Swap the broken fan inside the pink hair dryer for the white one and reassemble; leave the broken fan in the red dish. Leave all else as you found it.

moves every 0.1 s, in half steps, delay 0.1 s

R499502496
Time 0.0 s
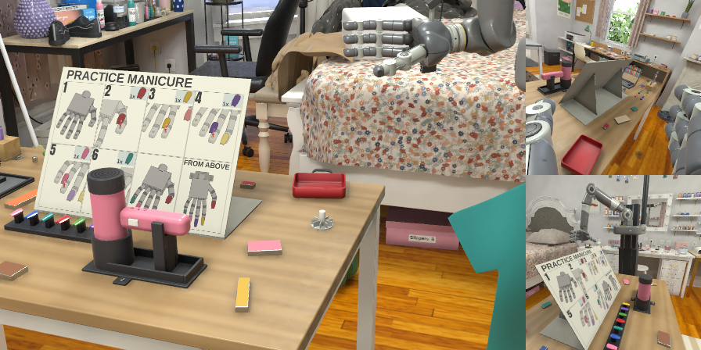C521 R551573612403511480478482596152t500408676i530590678m500590678r470590678e612469593

Ri500503499r500503499
Ri500513494r500513494
Ri500520490r500520490
Ri500528482r500528482
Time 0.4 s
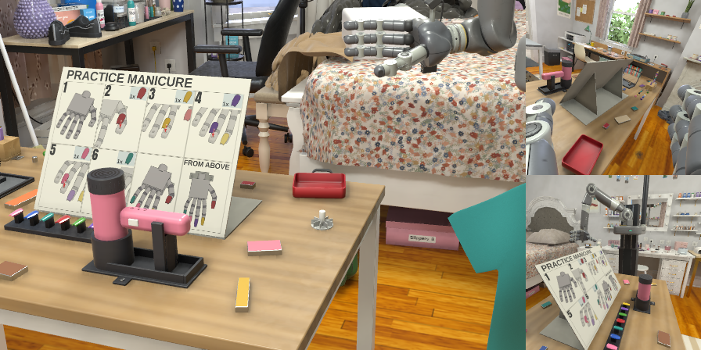C521 R551573612403510480478482596152t500408676i530601673m500590678r470601673e612469594

Ri500522485r500522485
Ri500515489r500515489
Ri500507494r500507494
hold
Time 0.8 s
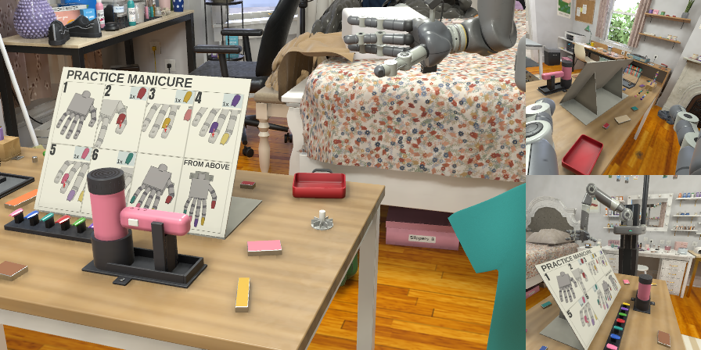C521 R551573612403510480478482596152t500407676i530624658m500590678r470624658e612469594

Rt500501500m500499500
R493500496500500498500t500509500m500491500
R487498491501500496500t500512500m500488500
R477494483502502491500t500511500m500489500
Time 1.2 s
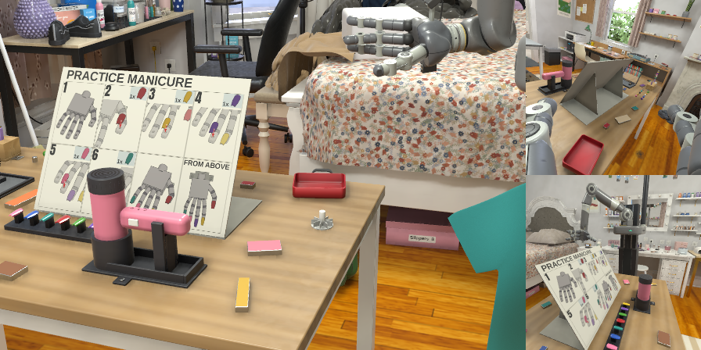C521 R550573612403511480478483596149t500412677i530621661m500584679r470621661e612469593

R467490475501502487500t500509499m500490499
R452486464500502482500t500508499m500489499
R438484455500502475500t500507500m500489500
R428478447501502471500t500506500m500488500
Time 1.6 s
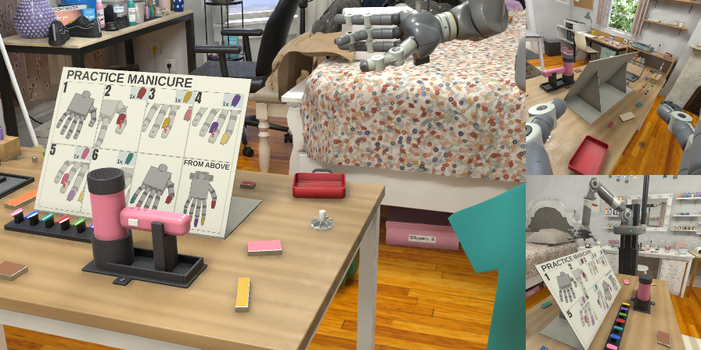C521 R541570604405525481477485596120t500425676i530621661m500568678r470621661e601457582

R420474441503504468500t500507500m500487500
R415474438502504467500t500508500m500488500
R415476436502504467500t500508500m500488500
R417478436504506466500t500509500m500488500
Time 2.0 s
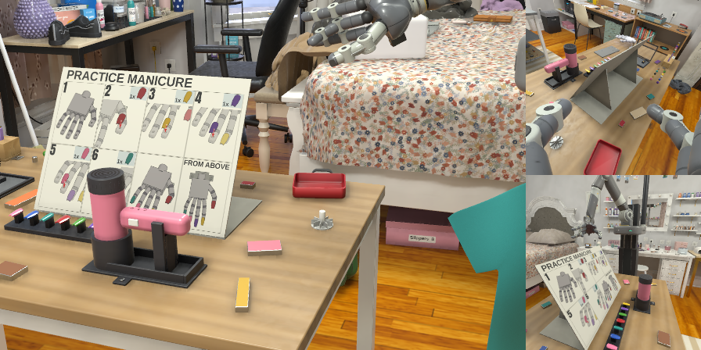C521 R524565591413548484477490597098t500432676i530621661m500554678r470621661e590441557

R418478433505506468500t500509500m500495500
R418480431505506468500t500509500m500495500
R418484431505506468500t500510499
R422488432506506472500t500510500
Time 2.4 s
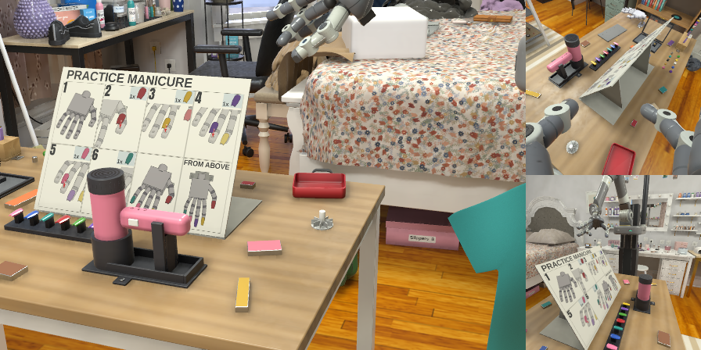C521 R509561578425565488479493597083t500441676i530621661m500547678r470621661e589434539

R429494437504504474500t500510500
R435496444505504476500t500502500i500504497m500493499r500504497
R441498451503504479500t500501500i500504496m500499500r500504496
R444498454501506479500t500503500m500496500
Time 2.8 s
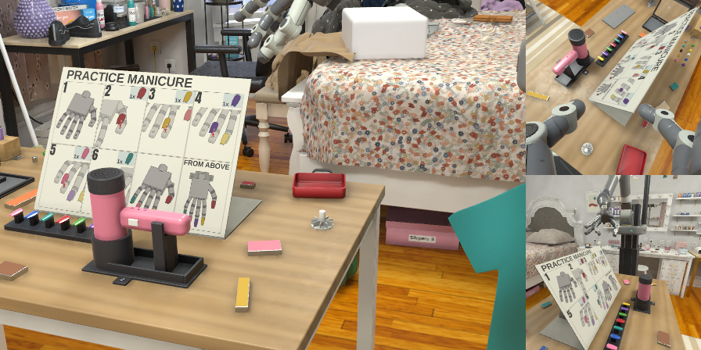C521 R495558563438578493480493598071t500449676i530622659m500543678r470622659e588431528

R445500458502506481500m500503501
R445500458504506481500
R445502458504504481500m500503500
R438508455502506481500
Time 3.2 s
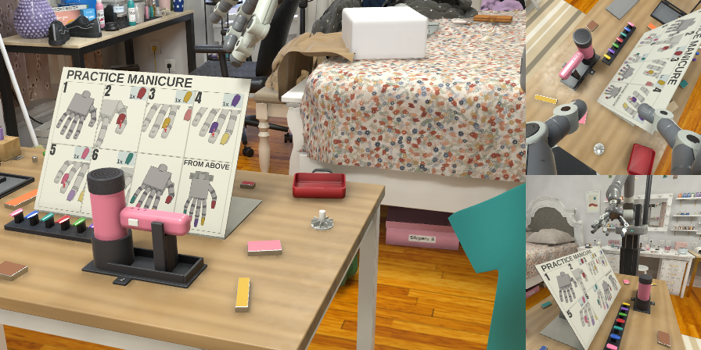C521 R482557550451587498483493598070t500452676i530624657m500545678r470624657e578434517

R433518452500508482500
R429530451499508486500
R429542453498510490500
R432550448499510494500e468528442
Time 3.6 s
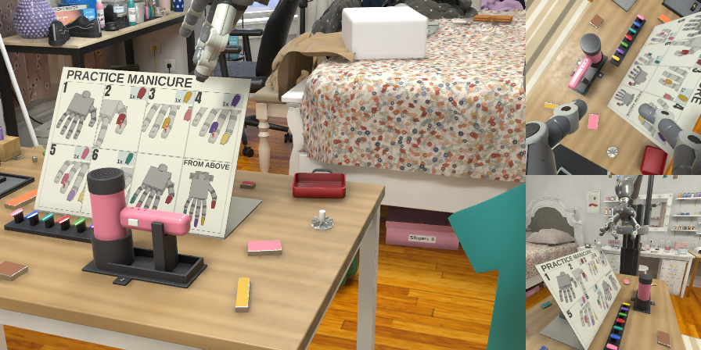C521 R468563538462592500489496599070t500452676i530624657m500546678r470624657e564444507

R435558442498510499500
R439560443496512501500
R445556450496510501500
R451548460498508500500
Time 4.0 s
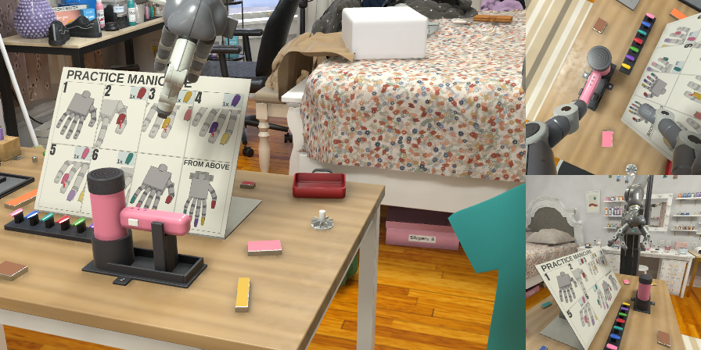C521 R456575526463593500497499600070t500452676i530624657m500546678r470624657e552455499

R461540474499508502500
R471530480499504502500
R480520484498502500500
R486512491
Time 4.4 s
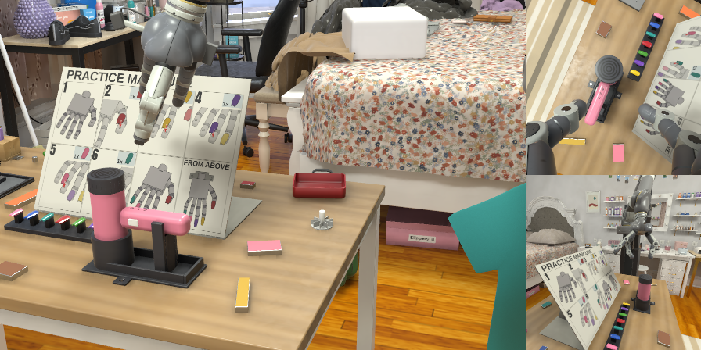C521 R450581521463593501502500600070t500452676i530624657m500546678r470624657e547462495

hold
hold
hold
hold
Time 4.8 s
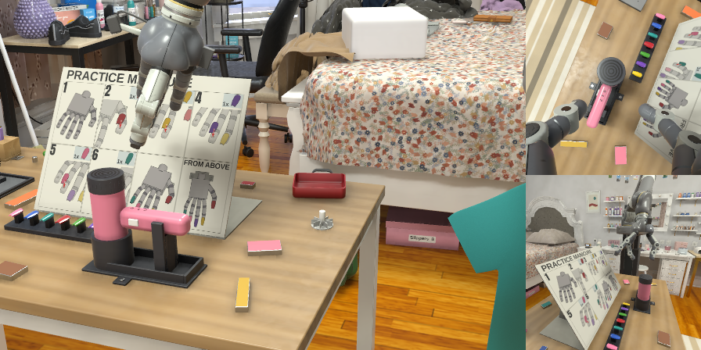C521 R449582520463593501502500600070t500452676i530624657m500546678r470624657e546463495

hold
hold
R494504501
R492506502
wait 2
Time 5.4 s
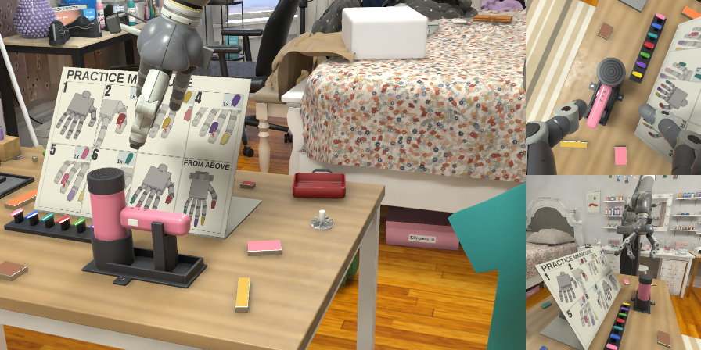C521 R449582521463593501502500600070t500452676i530624657m500546678r470624657e546463496

hold
B502500501
B511500504
B526500510
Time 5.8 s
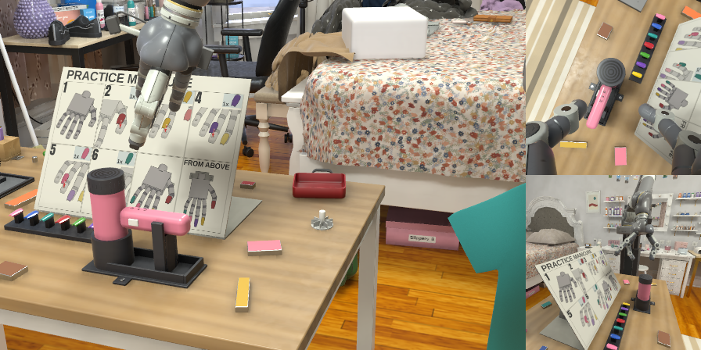C521 R448582520463593501501500600070t500452676i530624657m500546678r470624657e544463496

R491506504 B537500516
B540501517
B535500512
B520500505
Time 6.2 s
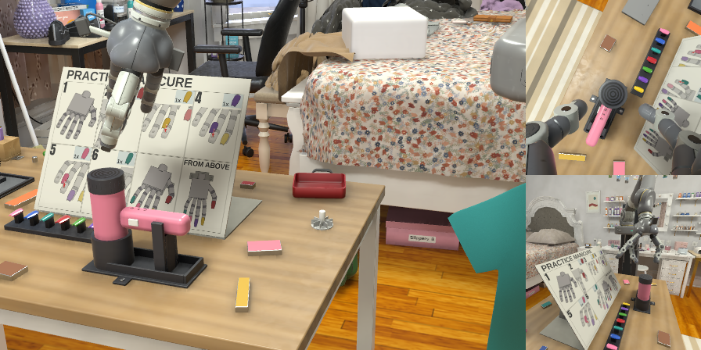C521 R434582519463593499497500600070t500452676i530624657m500546678r470624657e531463499

hold
hold
R500498478502500502500
R495504472
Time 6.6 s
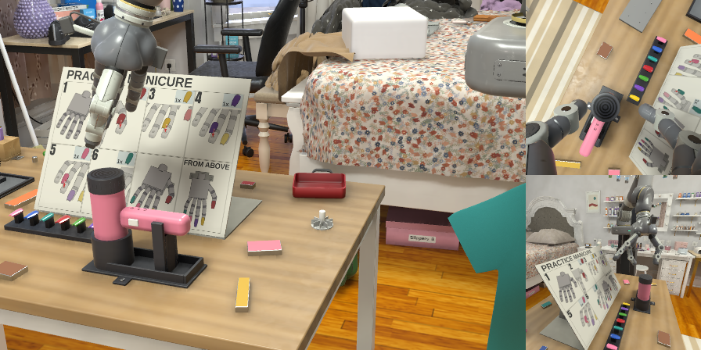C521 R431582523463593497497501600070t500452676i530624657m500546678r470624657e531463496

hold
hold
hold
hold
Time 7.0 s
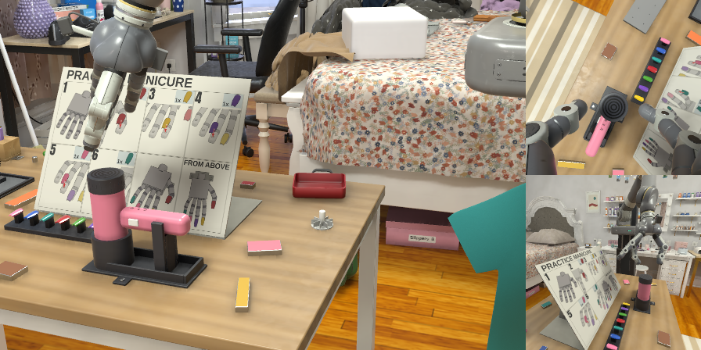C521 R432582517462593499496499600070t500452676i530624657m500546678r470624657e531463495

hold
R495510519497500496500
R494514521498500490500
R491522516499500482500
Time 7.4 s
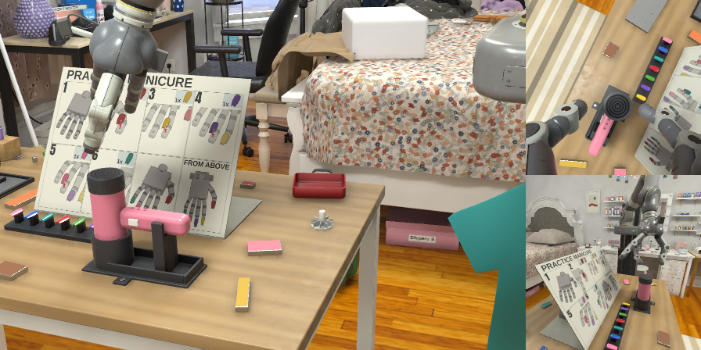C521 R432583518464593499496499600070t500452676i530624657m500546678r470624657e529464498

R490530502500500476500
R491538498500500469500
R493540495500498465500
R493544497500498469500
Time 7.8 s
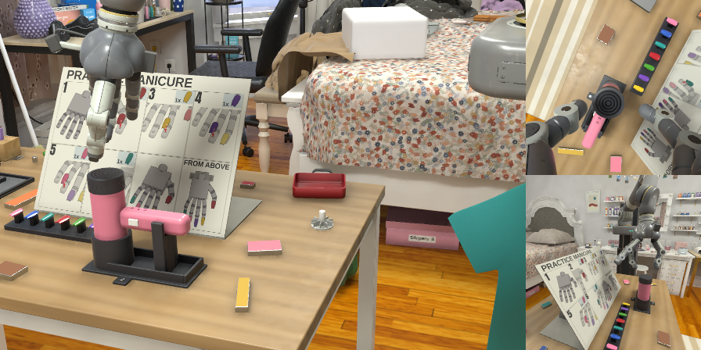C521 R432589522484599498497501600070t500452676i530624657m500546678r470624657e521478497

R493546497502500477500
R495544497501500486500
R494540499501500492500
R494530501
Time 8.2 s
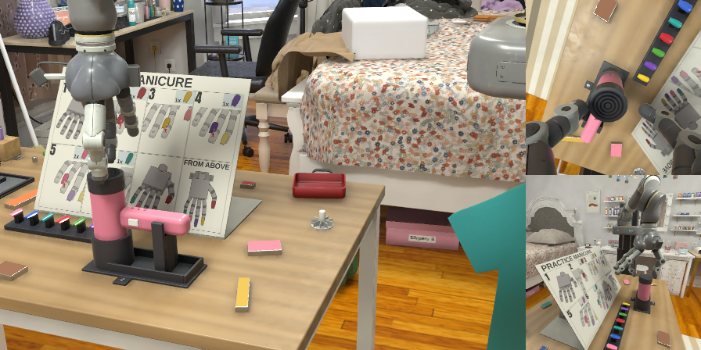C521 R432598521499600499496501600070t500452676i530624657m500546678r470624657e515491499

R493520503
R495512505
hold
hold
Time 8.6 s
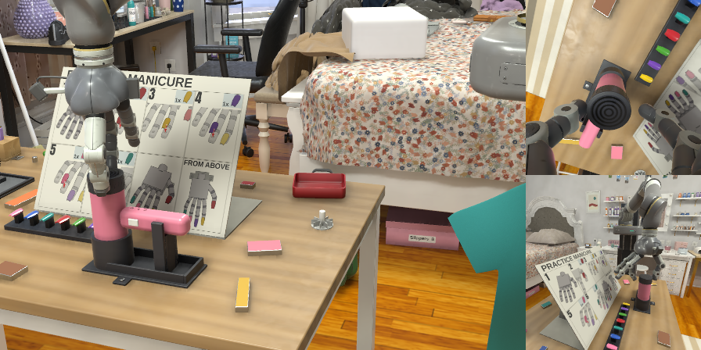C521 R432601521500600500496500600070t500452676i530624657m500546678r470624657e514492500

hold
Rt500505500m500495500
hold
R492504499t500500499m500495500
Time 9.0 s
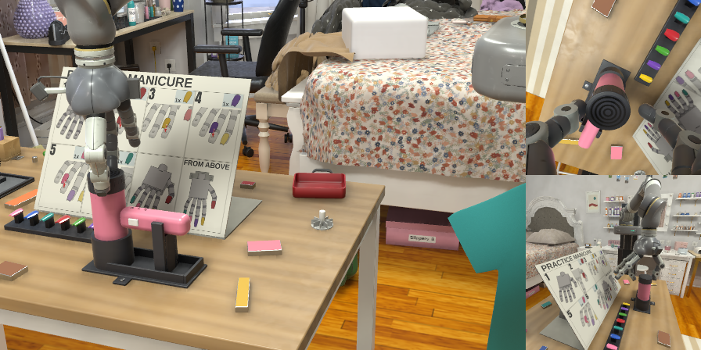C521 R432602522500600499496501600068t500452676i530624657m500544678r470624657e514492502

Rt500499500m500495500
Rm500495500
Rm500495500
Rm500495500
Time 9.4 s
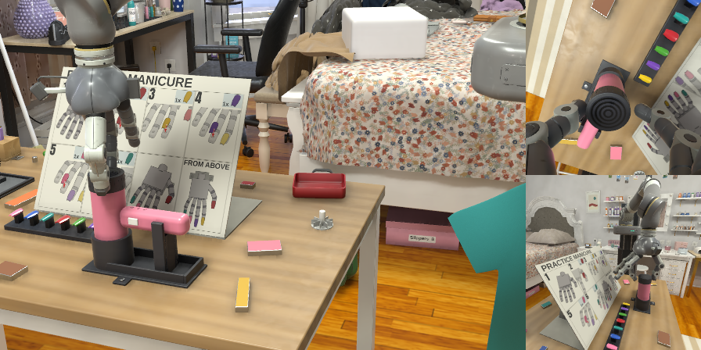C521 R432602521500600499496501600063t500452676i530624657m500538678r470624657e514492502

Rm500495500
Rm500495500
R494504501500494500500m500495500
R494504501500458500500m500495500
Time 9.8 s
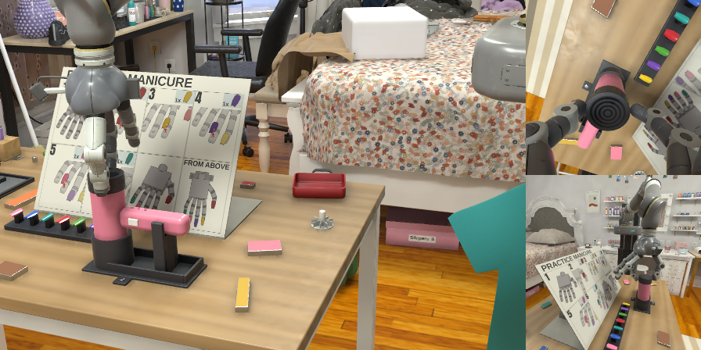C521 R432602521500600499496501600058t500451676i530624657m500532678r470624657e514492502

R494502501500420500500m500495500
R494502499500404500500t500506499i500499501m500493498r500499501
R494504501500404500500t500516497i500495504m500480493r500495504
R492502499500404500500t500526494i500493506m500468486r500493506
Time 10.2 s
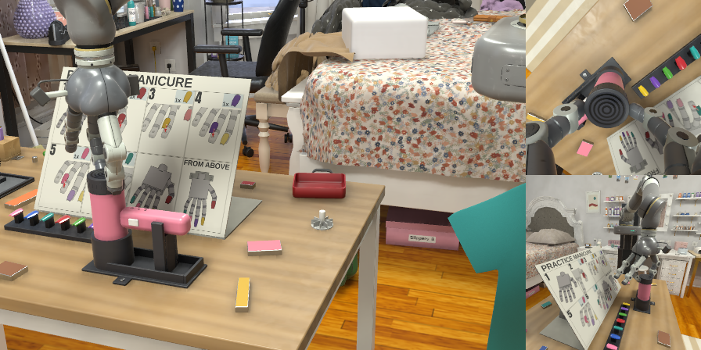C521 R432602522500600499440500580053t500452676i530624657m500529678r470624657e514490508

R491502498500402500500t500526494i500492506m500466485r500492506
R493502497500402500500t500527494i500492506m500465485r500492506
R497502496500402498500i500492506m500464485r500492506
R497502494500402498500i500492505r500492505
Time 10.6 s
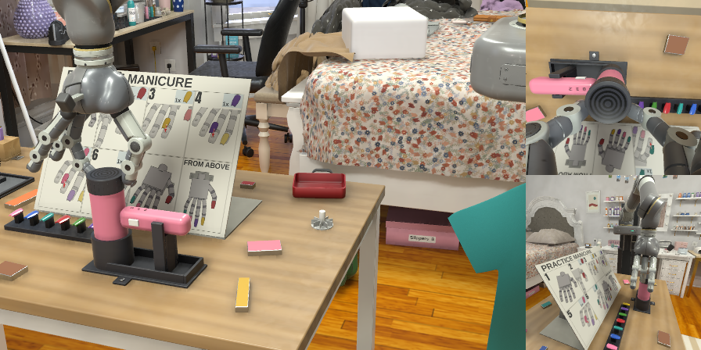C521 R431601522500600500401500517046t500457675i530615664m500527677r470615664e514488514

R499504492500404500500t500523494i500492505m500463484r500492505e514458512
R501504492502404498500i500492505m500462484r500492505
R502506491502404498500i500492505m500463484r500492505
R505506493502404498500i500492504r500492504
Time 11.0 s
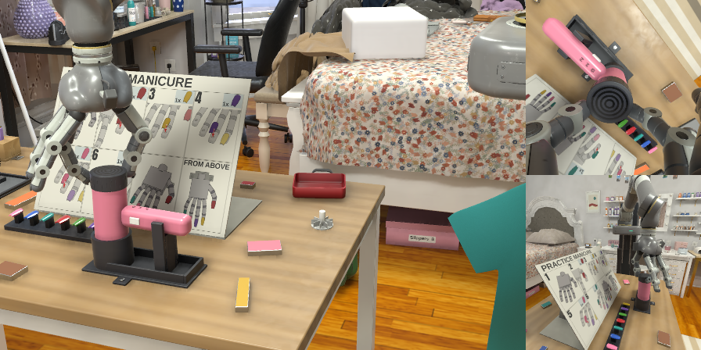C521 R430601522499600499417499444046t500459675i530606670m500528677r470606670e514487517

R508506497504402497500t500521495i500492504r500492504
R508508499504402497500i500493504m500461484r500493504
R509508504503404495500
R510508508503404495500t500521494
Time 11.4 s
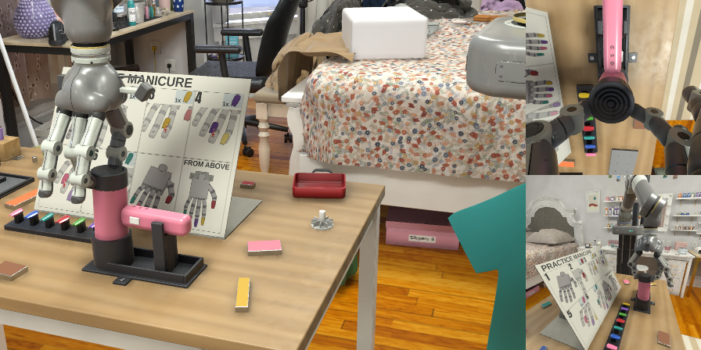C521 R430601520498600499469498405046t500461675i530597675m500530677r470597675e514486521

R508508513504404497500
R510508519504404497500
R506508523502410498500t500516496m500469489
R503508528502446498500t500506499m500489498
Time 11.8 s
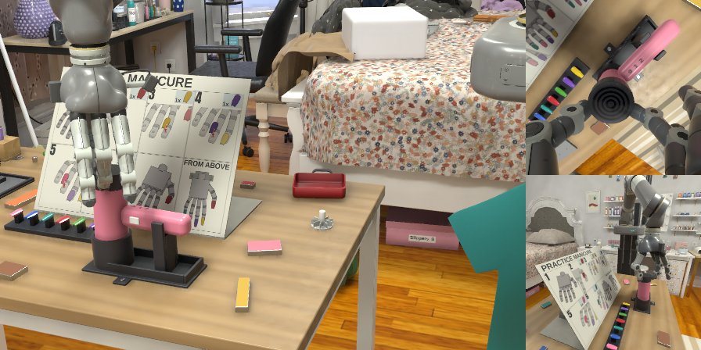C521 R431601517499600500551500414046t500460675i530595677m500530678r470595676e514488529

R501508528502482498500t500499500m500501500
Rt500498500m500501500
R499510518502510500500t500496500m500499499
R496508511502546500500t500495500m500498499
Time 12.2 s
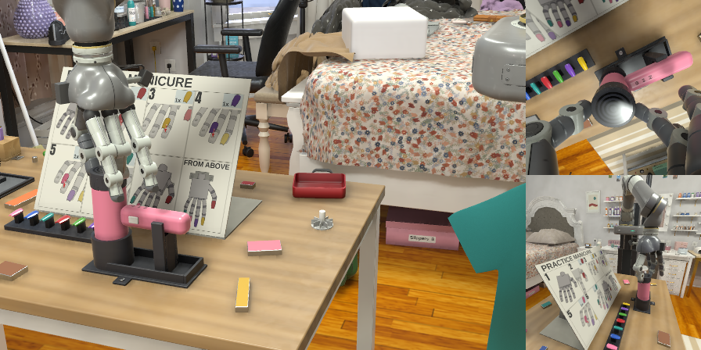C521 R432601520499600499564500423056t500459675i530595677m500538679r470595677e515488531

R493506507502584498500t500492500i500515492m500506499r500515492
R492506501502600498500t500495501i500519490m500506499r500522487
R493506497502602498500t500498501i500518489m500505499r500522486e513460461
R495504495500600500500i500513490r500514490
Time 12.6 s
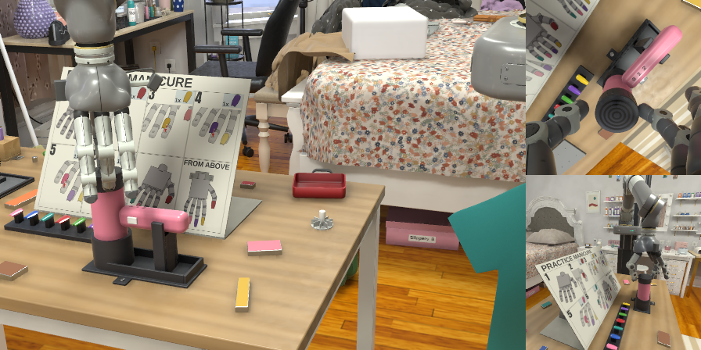C521 R432601522500600500517500402068t500453675i530606671m500544678r470607671e514487527

R495502495502600500500i500510492r500510492
R495504497502600498500i500510492m500499500
R495504495500598498500m500498500r500504496
R495504495500598500500m500497500r500502498
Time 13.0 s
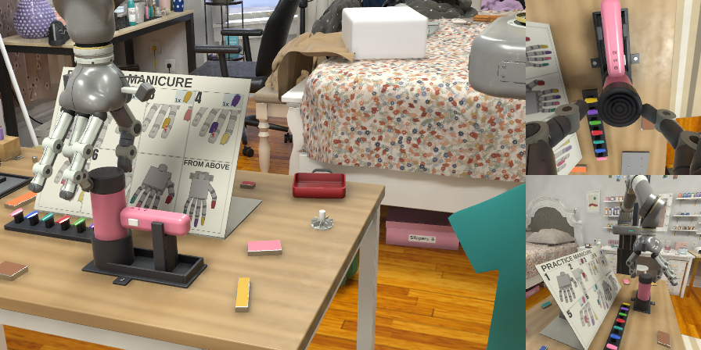C521 R432601522500600500435500424070t500453676i530622659m500547678r470623659e514487518

R495504497502598500500i500501499
R495504495502598498500
R493504495500598498500
R493504497500598500500
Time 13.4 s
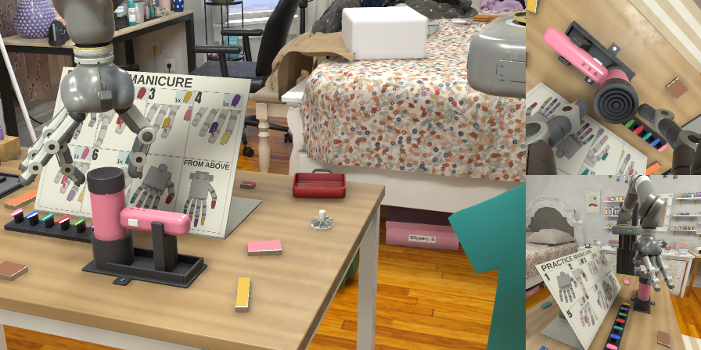C521 R432601522501600500401501490068t500453676i530624657m500545678r470624657e514488512

R496504499500598500500e512474475
R496504499500598500500
R494504499500598500500
R494504501500598498500
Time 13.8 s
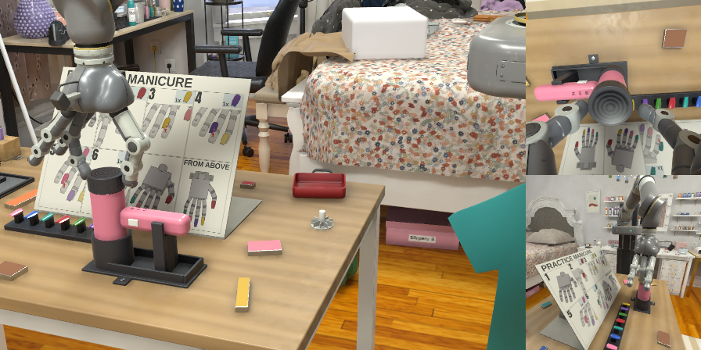C521 R432601521500600499416501554068t500453676i530624657m500544678r470624657e515488506

R495504505500598498500
R493506505500598500500
R493504507500598500500
R493504507500598498500
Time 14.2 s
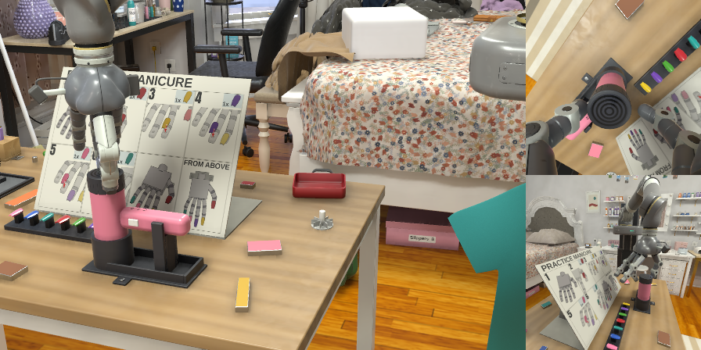C521 R432601520500600499486501599068t500453676i530624657m500544678r470624657e514492501

R491506508500598500500
R491506508500598500500
R493504507500590500500
R494504501500554500500
